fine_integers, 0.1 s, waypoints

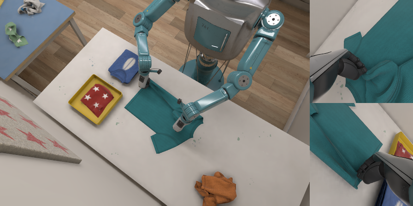R 515 -192 27, -40 2 -92, 91 -5 -40, 0, tips 15 46 121, 19 57 125, 3 54 124. L 626 123 29, -34 2 -94, -93 12 34, 0, tips 14 -50 120, 22 -48 123, 3 -54 125. Base. Camera 923 209 1196, -26 -23 -94, -57 82 -5
51485,-19152,2702,-20376,-19355,4033,0,1499,4607,12133,1930,5696,12510,339,5384,12414,62622,12307,2872,18991,-21581,-3523,0,1380,-4987,12040,2163,-4757,12269,313,-5378,12515,0,0,0

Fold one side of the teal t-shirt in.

51678,-19160,2695,-20410,-19355,3970,0,1700,5907,11633,2030,4297,12011,438,4983,12214,62815,12308,2964,18954,-21609,-3473,0,1747,-5999,11632,1974,-4149,11968,499,-4789,12208,-51,0,0
